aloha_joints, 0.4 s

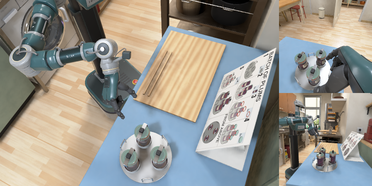R joints 79 51 -74 105 38 -91 126, 647 -233 235, 50 22 -84, 39 -92 -1, 55, tips 15 -1 124, 15 94 126, 7 44 74, -10 40 66, -21 39 59. Torso joints 659. Camera 1069 -418 1052, -45 26 -85, 63 77 -10
[1.382, 0.896, -1.284, 1.830, 0.664, -1.591, 2.198, 0.57, 0.015, -0.001, 0.124, 0.015, 0.094, 0.126, 0.007, 0.044, 0.074, -0.010, 0.040, 0.066, -0.021, 0.039, 0.059, 0.659]

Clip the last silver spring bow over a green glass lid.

[1.394, 0.909, -1.270, 1.864, 0.684, -1.624, 2.197, 0.57, 0.015, -0.001, 0.124, 0.015, 0.095, 0.126, 0.007, 0.044, 0.075, -0.010, 0.040, 0.065, -0.021, 0.039, 0.059, 0.659]
